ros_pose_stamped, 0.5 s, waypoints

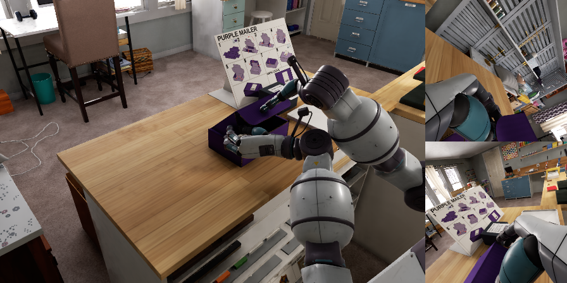R 650 -124 177, 72 12 -68, 18 -98 2, 119, tips 21 -14 152, 30 129 154, 6 130 155. L 679 33 114, 96 -25 -16, -22 -96 16, 0, tips 21 -47 153, 30 -65 153, 6 -68 155. Base. Camera 105 647 652, 61 -56 -57, -68 -74 0
right_pose: {position: {x: 0.6496, y: -0.1241, z: 0.1766}, orientation: {x: -0.913, y: -0.085, z: -0.399, w: 0.027}}
right_gripper: {position: 0.1190}
right_thumb: {thumb_x: 0.0213, thumb_y: -0.0139, thumb_z: 0.1518}
right_index: {index_x: 0.0301, index_y: 0.1294, index_z: 0.1537}
right_middle: {middle_x: 0.0057, middle_y: 0.1298, middle_z: 0.1549}
left_pose: {position: {x: 0.6787, y: 0.0327, z: 0.1137}, orientation: {x: 0.760, y: -0.036, z: 0.636, w: 0.132}}
left_gripper: {position: 0.0000}
left_thumb: {thumb_x: 0.0212, thumb_y: -0.0474, thumb_z: 0.1529}
left_index: {index_x: 0.0298, index_y: -0.0650, index_z: 0.1534}
left_middle: {middle_x: 0.0062, middle_y: -0.0685, middle_z: 0.1548}
base: {forward: 0.0000, left: 0.0000, turn_left: 0.000}

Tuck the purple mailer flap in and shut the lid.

right_pose: {position: {x: 0.6511, y: -0.1254, z: 0.1706}, orientation: {x: -0.913, y: -0.085, z: -0.398, w: 0.026}}
right_thumb: {thumb_x: 0.0211, thumb_y: -0.0131, thumb_z: 0.1526}
right_index: {index_x: 0.0302, index_y: 0.1290, index_z: 0.1543}
right_middle: {middle_x: 0.0057, middle_y: 0.1293, middle_z: 0.1549}
left_pose: {position: {x: 0.6779, y: 0.0327, z: 0.1131}, orientation: {x: 0.760, y: -0.035, z: 0.635, w: 0.135}}
left_gripper: {position: 0.0045}
left_thumb: {thumb_x: 0.0210, thumb_y: -0.0437, thumb_z: 0.1531}
left_index: {index_x: 0.0294, index_y: -0.0681, index_z: 0.1537}
left_middle: {middle_x: 0.0061, middle_y: -0.0718, middle_z: 0.1552}
base: {forward: 0.0000, left: 0.0001, turn_left: 0.000}
